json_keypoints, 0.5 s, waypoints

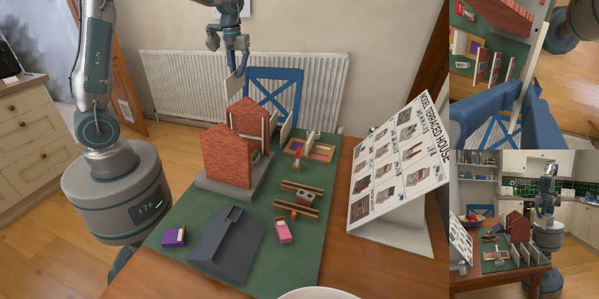R 251 479 1042, 1 1 -100, -99 -17 -1, 7. Base. Camera 774 -278 1341, -52 63 -57, 81 58 -9
{"arm": {"points": [249.7, 478.7, 1162.5, 264.1, 481.6, 1042.6, 237.6, 477.1, 1042.4]}, "base": [0.0, 0.0, 0.000]}

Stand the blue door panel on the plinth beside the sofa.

{"arm": {"points": [294.5, 327.5, 1190.4, 305.7, 328.9, 1070.5, 285.5, 325.4, 1070.3]}}
